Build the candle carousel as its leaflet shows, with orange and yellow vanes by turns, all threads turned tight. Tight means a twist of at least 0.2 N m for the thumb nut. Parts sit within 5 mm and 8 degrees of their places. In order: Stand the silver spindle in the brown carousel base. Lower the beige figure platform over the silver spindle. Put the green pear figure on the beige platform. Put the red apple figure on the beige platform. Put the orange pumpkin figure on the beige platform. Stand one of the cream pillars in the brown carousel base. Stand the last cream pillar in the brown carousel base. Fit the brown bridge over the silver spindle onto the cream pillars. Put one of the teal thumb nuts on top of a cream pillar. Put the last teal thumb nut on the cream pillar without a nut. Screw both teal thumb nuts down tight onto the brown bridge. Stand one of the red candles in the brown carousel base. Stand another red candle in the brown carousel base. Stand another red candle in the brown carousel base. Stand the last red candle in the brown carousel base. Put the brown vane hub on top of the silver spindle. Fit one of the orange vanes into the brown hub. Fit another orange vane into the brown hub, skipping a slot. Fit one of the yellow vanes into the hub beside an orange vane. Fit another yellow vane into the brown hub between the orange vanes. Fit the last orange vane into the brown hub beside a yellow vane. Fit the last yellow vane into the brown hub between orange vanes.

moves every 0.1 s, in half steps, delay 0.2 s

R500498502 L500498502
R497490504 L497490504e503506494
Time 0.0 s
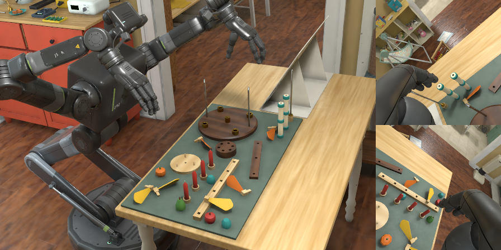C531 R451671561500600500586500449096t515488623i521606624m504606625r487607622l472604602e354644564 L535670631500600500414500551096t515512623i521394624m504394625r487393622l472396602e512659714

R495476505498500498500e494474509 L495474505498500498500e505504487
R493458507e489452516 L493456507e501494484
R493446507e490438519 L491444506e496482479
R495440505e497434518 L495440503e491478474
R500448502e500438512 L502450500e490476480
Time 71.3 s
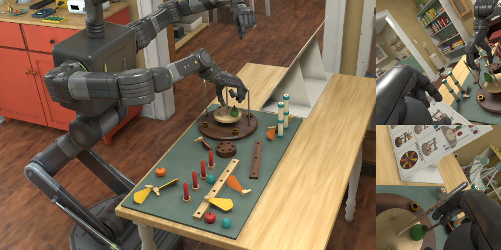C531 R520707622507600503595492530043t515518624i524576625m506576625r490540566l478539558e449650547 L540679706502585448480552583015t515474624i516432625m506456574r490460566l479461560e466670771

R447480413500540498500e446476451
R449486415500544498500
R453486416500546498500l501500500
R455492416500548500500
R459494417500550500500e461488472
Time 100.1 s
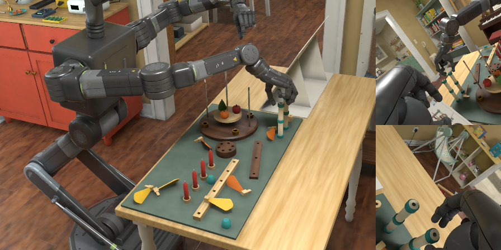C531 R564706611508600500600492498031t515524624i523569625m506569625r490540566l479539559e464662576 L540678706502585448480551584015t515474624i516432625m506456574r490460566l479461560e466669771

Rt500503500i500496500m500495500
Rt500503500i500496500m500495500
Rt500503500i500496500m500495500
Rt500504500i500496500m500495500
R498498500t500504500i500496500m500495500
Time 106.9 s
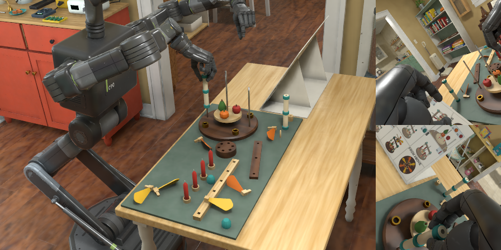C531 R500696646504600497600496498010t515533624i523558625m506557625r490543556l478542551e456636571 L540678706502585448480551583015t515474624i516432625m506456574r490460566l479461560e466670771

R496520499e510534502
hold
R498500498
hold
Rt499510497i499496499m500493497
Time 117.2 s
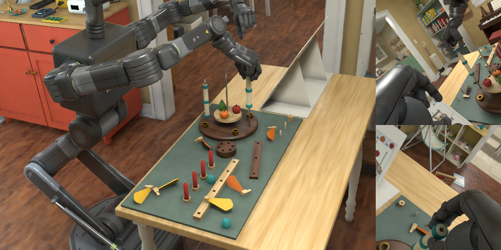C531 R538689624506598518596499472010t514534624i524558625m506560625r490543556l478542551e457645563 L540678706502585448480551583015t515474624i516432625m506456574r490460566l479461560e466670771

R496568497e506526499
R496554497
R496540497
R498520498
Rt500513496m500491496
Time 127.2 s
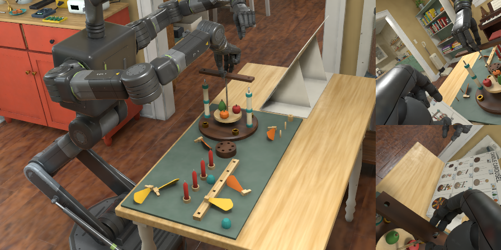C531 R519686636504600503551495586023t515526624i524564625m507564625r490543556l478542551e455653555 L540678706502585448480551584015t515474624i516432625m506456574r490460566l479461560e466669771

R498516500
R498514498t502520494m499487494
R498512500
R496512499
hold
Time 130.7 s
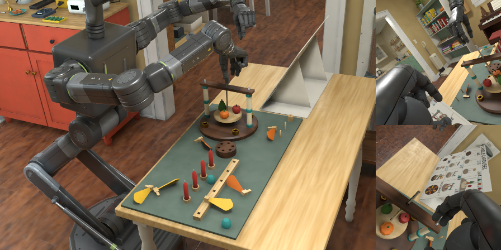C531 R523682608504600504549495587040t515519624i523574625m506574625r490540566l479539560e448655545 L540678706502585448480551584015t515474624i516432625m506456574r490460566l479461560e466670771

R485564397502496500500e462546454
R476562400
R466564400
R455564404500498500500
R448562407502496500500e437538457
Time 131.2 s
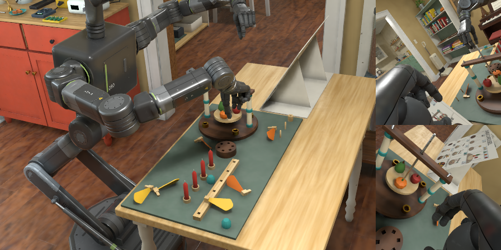C531 R520700582504600505547493588040t515519624i523574625m506574625r490540566l479539560e437667532 L540678706502585448480551583015t515474624i516432625m506456574r490460566l479461560e466670771

R445562412e436532461
R441566413e435532465
R444570422500498500500e440534472
R453566434e451530480
R465562451e466524487
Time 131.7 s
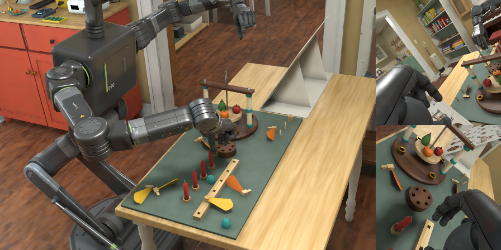C531 R507716560504600506545492589040t515519624i523574625m506574625r490540566l479539560e423676523 L540678706502585448480551583015t515474624i516432625m506456574r490460566l479461560e466670771

R479550472
R490530488
hold
R498500500500498500500
R498498500
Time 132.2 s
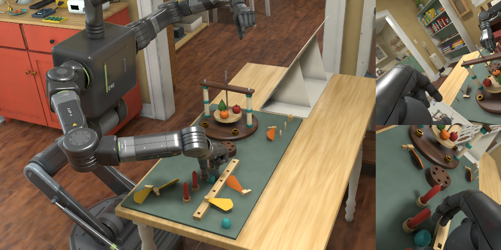C531 R500729551504600507545492589040t515519624i523574625m506574625r490540566l479539560e414682520 L540678706502585448480551583015t515474624i516432625m506456574r490460566l479461560e466670771

hold
hold
R498512502
R495526503500502500500t500503500i500498500m500498500
R495534503t500505500i500496500m500496500
R498530502m500496500
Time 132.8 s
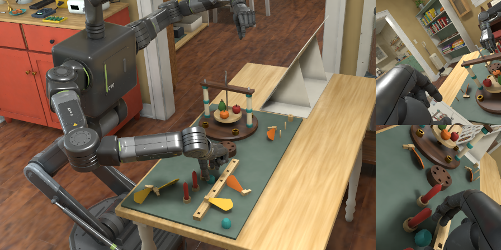C531 R500731552504600507544492589040t515519624i523574625m506574625r490540566l479539560e414683521 L540678706502585448480551583015t515474624i516432625m506456574r490460566l479461560e466670771

R500518500t500503500i500496500m500496500
Rt500503500i500497500m500496500
Ri500497500m500496500
Rt500503500i500497500m500496500
Rt500503500i500497500m500496500
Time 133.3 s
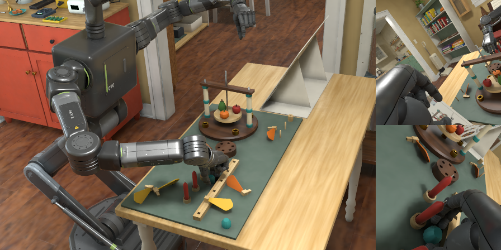C531 R501737552504600507545492589028t515525624i523568625m506568625r490540566l479539560e414685521 L540678706502585448480551583015t515474624i516432625m506456574r490460566l479461560e466670771

Rt499503500i500496500m500496500
Rt499499500m500496500
Ri500501500m500498500
Rt501506499i500499500m500499499r500500499l500500499
R496496499t501512498i499497499m500498499r500500497l500500498
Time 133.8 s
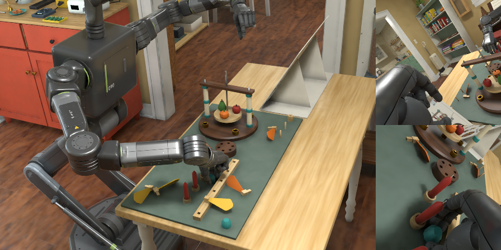C531 R501736552504600507545492589022t515526624i524565625m506563625r490540566l479539560e414685521 L540678706502585448480551583015t515474624i516432625m506456574r490460566l479461560e466670771

R496480499t501509498m500498499l500500497
R498462500t501505499r500500497
R498456500t501506499i500496499m500496499r500500497l501500497
R498460500t501508498i500495499m500496498r500500497
R498474498t500509498r500500497l501501498
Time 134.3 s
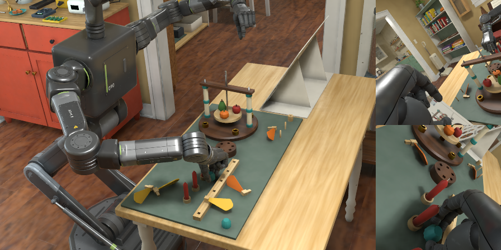C531 R500732552504600507545492589021t515528624i523565625m506563625r490540563l479539557e414683520 L540678706502585448480551583015t515474624i516432625m506456574r490460566l479461560e466670771

Rt500510498i499495499m500495499r500500497l500500498
Rl500500498
Rr500501497l500501498
R500496502
R506484511
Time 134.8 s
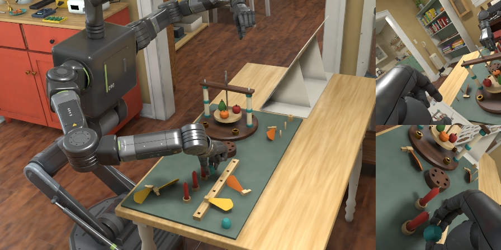C531 R500727552504600507545492589020t515528624i524565625m506562625r491540559l479539553e414682520 L540678706502585448480551583015t515474624i516432625m506456574r490460566l479461560e466670771

R518468524r499501499l500501499e521482506
R531446540e537472511
R541430553e550468518
R549418562502502500500r500502499e558462525
R552412567
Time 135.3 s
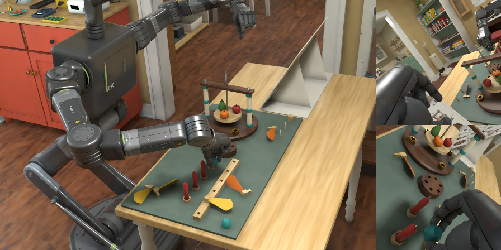C531 R505721557504600507545492589020t515528624i524565625m506562626r490542556l479541551e419679522 L540678706502585448480551583015t515474624i516432625m506456574r490460566l479461560e466670771

R554408569500502500500
R552410569
R551408573500502498500
R549410576500502498500e561444556
R539412583500504498500e552442557
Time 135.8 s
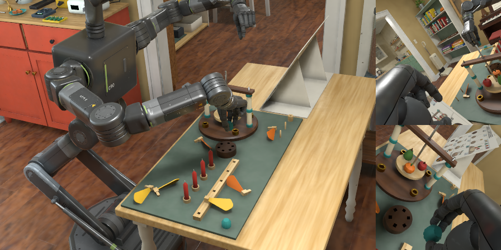C531 R519699575503600507546492588020t515528624i524565625m506562626r490543556l479541551e436668531 L540678706502585448480551584015t515474624i516432625m506456574r490460566l479461560e466670771

R528418589e544448557
R512428598500502500500t501511497i499494498m500495497l500501500e535454553
R494440607500502500500
R471458611500504498500
R453472609
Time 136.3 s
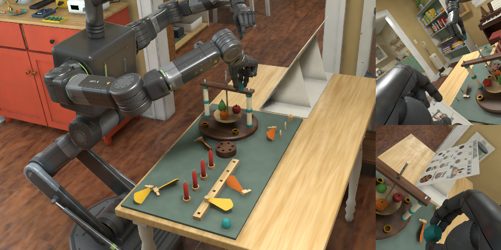C531 R528675601503600507548492587020t515528624i523564625m506562625r490543556l478542551e450652548 L540679706502585448480551584015t515474624i516432625m506456574r490460566l479461560e466670771

R436492604e497476506
R426508600500502500500
R421522597
R424534591502502500500t501513496m499495498
R437548576t501514496i499493499m499494498
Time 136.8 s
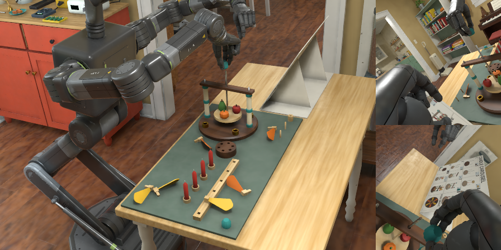C531 R516672627504600506550492586020t515528624i523564625m506562625r490544556l478542551e450646550 L540678706502585448481552583015t515474624i516432625m506456574r490460566l479461560e466669771

R450560558e510506512
R469558533i499493498m500494498e507506507
R485544513e506512503
R495524503
hold
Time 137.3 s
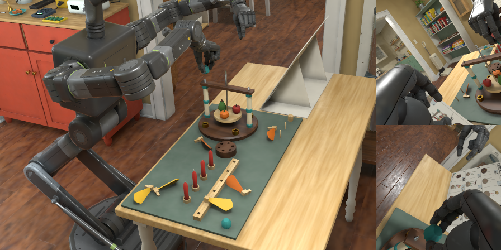C531 R501686646504600507551492586019t515529624i523565625m506562625r490544556l478542551e451648552 L540678706502585448480551583015t515474624i516432625m506456574r490460566l479461560e466669771

hold
hold
R496502497501500504500
R498508498501500506500
R498512498
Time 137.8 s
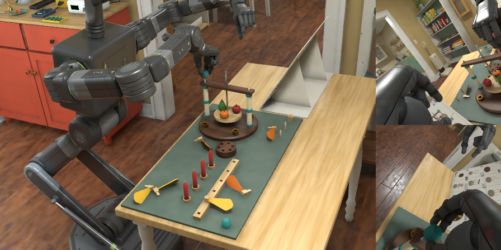C531 R501689646504600507551492586019t515529624i524565625m506562625r490544556l478542551e452648552 L540678706502585448481551583015t515474624i516432625m506456574r490460566l479461560e466670771

R498512500500500502500
R498514500500500502500
R498514500
hold
hold
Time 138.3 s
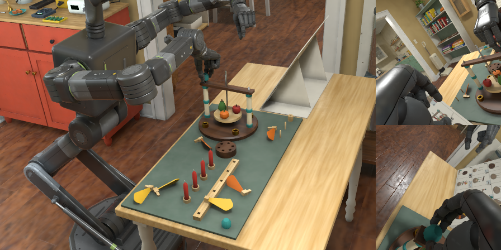C531 R501693646500600507551494586019t516529624i524565625m506562625r490544556l478542551e453651552 L540678706502585448480551583015t515474624i516432625m506456574r490460566l479461560e466670771

hold
Rt500507498i500496499m500498499
Rt500501500i499500500m500499500
R498500498t500499500i500501500m500501500
Rt500499500i500502500m500502500
Rt500498500i500502500m500503500
Rt500498500i500503500m500503500
Rt500494500i500506500m500508500r500498504l501498502
R498494500t500496500i500504500r500499503l500499503
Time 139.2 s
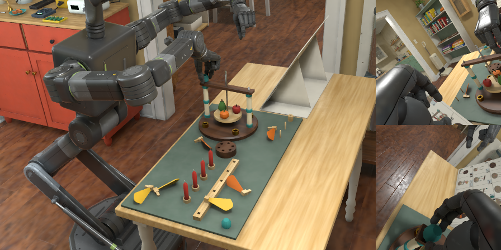C531 R501693646500600507551494586025t516526624i524567625m506564625r490544556l478542551e453651552 L540678706502585448480551583015t515474624i516432625m506456574r490460566l479461560e466670771

R498478498r500498506l501498505
R497458495t499498500i500501500m500503500r500499504l500499504
R498444489t499497500i500503500m500503500r500500504
R498438477500502500500r500500502l500500502
R499446451500506500500r500500502e477472479
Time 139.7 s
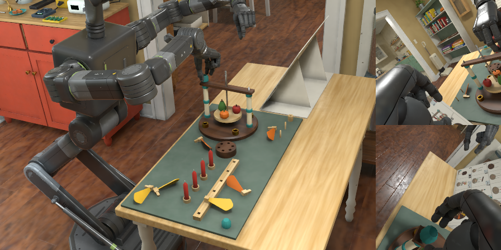C531 R501689646500600507551494586035t515522624i524572625m506572625r490541562l479540556e452650552 L540678706502585448480551583015t515474624i516432625m506456574r490460566l479461560e466670771

R500462425500508500500r500500502l500500502
R503486401500510500500r500500502
R504506385500512500500r500499501
R504522381498514500500r500499501l501499501
R502530382498514500500e444526442
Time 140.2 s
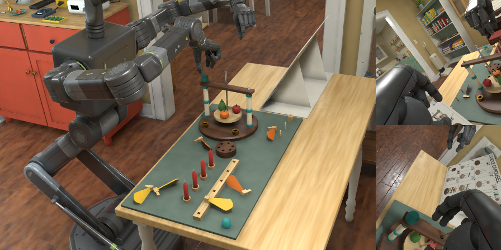C531 R502679627501600507557494582040t515519624i524575625m506574625r490541565l478540559e442648539 L540678706502585448480552583015t515474624i516432625m506456574r490460566l479461560e466670771

R502536384498516500500e443524448
R503538387498516500500e440524452
R504538385498518500500
R504538385500520500500
R504538385500520500500
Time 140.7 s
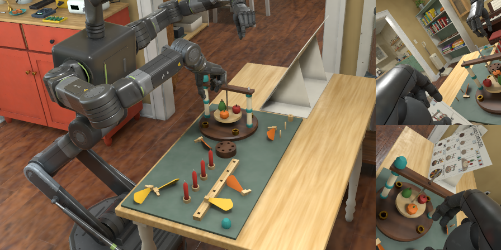C531 R503688596502600506568494573040t515519624i524575625m506574625r490540566l479539560e426656525 L540678706502585448480552583015t515474624i516432625m506456574r490460566l479461560e466670771

R503538387498520498500
R503538387498520498500e453518479
R503538387498520500500
R504538385498520500500
R503540387498518498500
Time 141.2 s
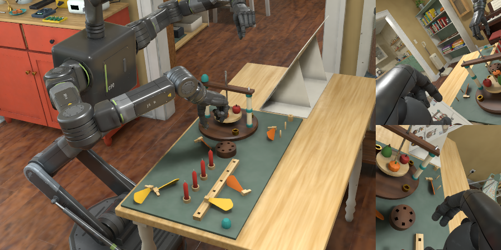C531 R505699566504600505580493559040t515519624i524575625m506574625r490540566l479539560e412663518 L540678706502585448480552583015t515474624i516432625m506456574r490460566l479461560e466669771

R504538385498518498500
R504538385500518498500e479516494
R503540387500518498500e487514495
R501542386498516500500
R504546385498516500500
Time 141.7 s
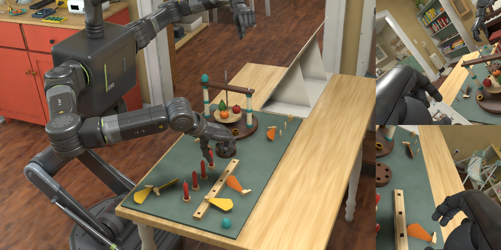C531 R507709535506600504589493545040t515519624i524575625m506574625r490540566l479539560e406668516 L540678706502585448480551583015t515474624i516432625m506456574r490460566l479461560e466670771

R504546391498514498500
R505552399500510498500
R504552415500508498500
R503544443498506500500
R502536468498504500500
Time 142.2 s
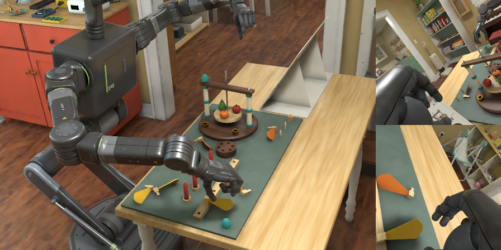C531 R508723506507600504594492534040t515519624i524575625m506574625r490540566l479539560e411676518 L540678706502585448480551584015t515474624i516432625m506456574r490460566l479461560e466670771

R500518488
hold
hold
R498498500
R498500500
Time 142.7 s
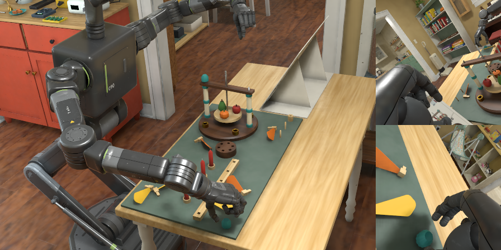C531 R509729500507600503594492532040t515519624i524575625m506574625r490540566l479539560e413678519 L540678706502585448480551584015t515474624i516432625m506456574r490460566l479461560e466670771

R500514502
R500526502t500503500i500497500m500498500e504504503
R500532502t500505500i500495500m500496500
R500530500t500505500i500495500
R500520502t500504500i500495500m501496500
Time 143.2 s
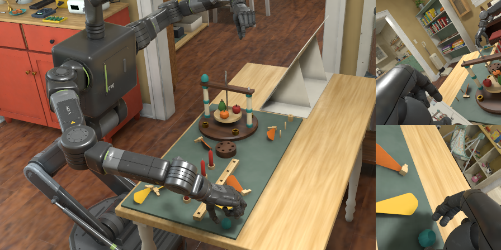C531 R509733500507600503595492532037t515521624i524573625m506573625r490540566l479539560e414679520 L540678706502585448480551583015t515474624i516432625m506456574r490460566l479461560e466670771

Rt500504500i500495500m501496500
Rt500504500i500495500m500496500
Rt500504500i500495500m500496500
Rt500504500i500495500m500496500
Rt500499500i500499500m500496501
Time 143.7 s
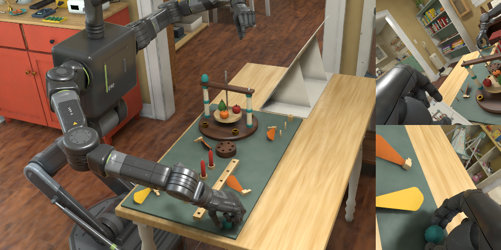C531 R509737501507600503594492532025t515526624i524566625m507567625r490540566l479539560e414681520 L540678706502585448480551584015t515474624i516432625m506456574r490460566l479461560e466670771

Rt500502499i500498499m499500500
Rt501508498i499496499m500499499r500500499l500500499
Rt502514497i499494498m500497498r500500497l500500497
R498496500t502516496i499492498m500494498l501500497
R498480500r500500497
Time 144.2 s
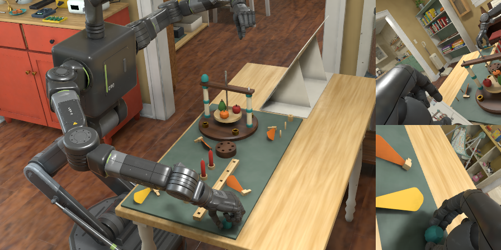C531 R509737501507600503594492532021t515528624i524564626m506564625r490540566l479539559e414681520 L540678706502585448480551584015t515474624i516432625m506456574r490460566l479461560e466670771

R498462500i498491497r500500497l501501497
R498454500r500500497
R496460499r500500497l500500498
R496476499r500500497l500500498
R498490500
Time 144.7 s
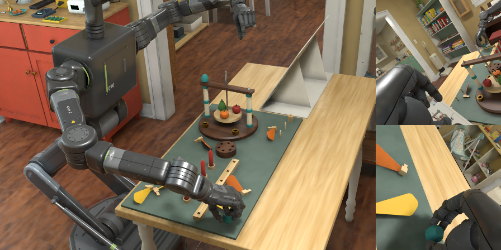C531 R509730501507600503594492532020t515529624i524563625m506564625r490540561l479540555e413677519 L540678706502585448480551583015t515474624i516432625m506456574r490460566l479461560e466670771

hold
Rr499501498l500501499
R497496504
R503490519
R507482538500498500500t501514496m500494497r500501499l500501499
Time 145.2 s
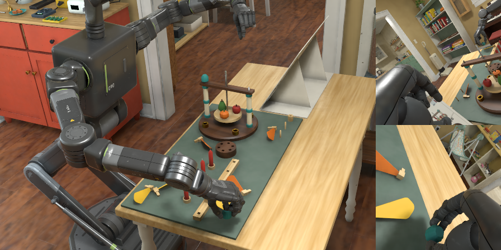C531 R509728501507600503594492532020t515529624i524563625m506564625r490541557l479540552e413677519 L540678706502585448480551584015t515474624i516432625m506456574r490460566l479461560e466670771

R514472564500494500500
R518466585500490500500e500478498
R521460602500486500500i499492498r500502499
R524456610500484500500
R526456611500482500500
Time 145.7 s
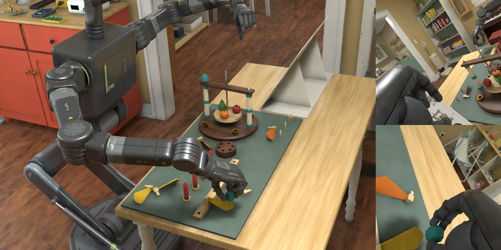C531 R514721519507600503592492538020t514529624i524563625m506564624r490542556l478541551e413673519 L540678706502585448480551584015t515474624i516432625m506456574r490460566l479461560e466670771

R524456610500480500500e536478513
R524456608500478500500e541476518
R524456608502478500500e547478523
R524456610502478500500e550482526
R523458606502478500500e551482530
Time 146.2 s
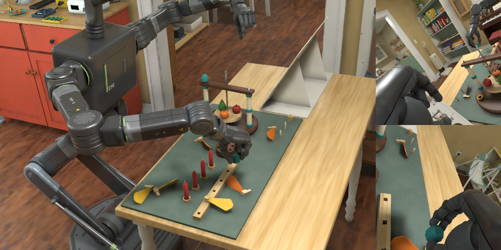C531 R521709549506600504583493555020t514529624i524563625m506564624r490543556l478541551e423667523 L540678706502585448480551583015t515474624i516432625m506456574r490460566l479461560e466669771

R522456608500476500500e554480535
R524454608500476498500e557478541
R522458608502478500500
R525456606502478498500
R524458608500478498500
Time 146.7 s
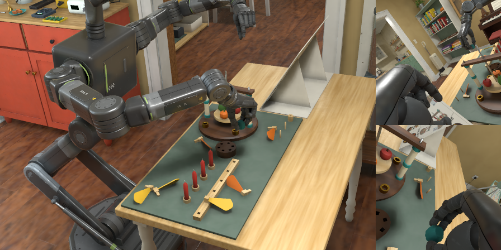C531 R528699578505600506570493571020t514529624i524563625m506564624r490543556l478541551e437662533 L540678706502585448480551583015t515474624i516432625m506456574r490460566l479461560e466670771

R524458610500480498500e561474566
R523458612500482500500e557472574
R523462612500484500500e556476582
R521474604502488498500e549484576
R520484589502490498500
